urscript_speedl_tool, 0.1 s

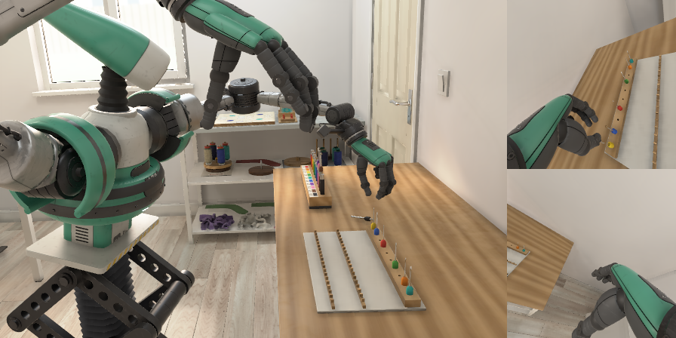R -1 87 507, 0 100 0, 97 0 -23, 96, tips 15 -12 123, 21 106 124, 4 106 125, -13 107 122, -28 104 102. L 287 390 1077, 4 100 -2, -71 4 71, 19, tips 15 -30 124, 24 -64 125, 6 -64 125, -10 -40 66, -21 -39 59. Base. Camera 522, -1 28 96, 100 5 0

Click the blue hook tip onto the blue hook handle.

speedl(in_tool([0.000, 0.000, 0.000, 0.00, 0.00, 0.00]), a=5) # right
rq_move(0) # right
set_thumb([0.000, 0.000, 0.000]) # right
set_index([0.000, 0.000, 0.000]) # right
set_middle([0.000, 0.000, 0.000]) # right
set_ring([0.000, 0.000, 0.000]) # right
set_little([0.000, 0.000, 0.000]) # right
speedl(in_tool([0.021, -0.024, 0.067, 0.00, 0.00, 0.00]), a=5) # left
rq_move(206) # left
set_thumb([0.000, 0.000, 0.000]) # left
set_index([0.000, 0.000, 0.000]) # left
set_middle([0.000, 0.000, 0.000]) # left
set_ring([0.000, 0.000, 0.000]) # left
set_little([0.000, 0.000, 0.000]) # left
set_base([0.000, 0.000, 0.00])
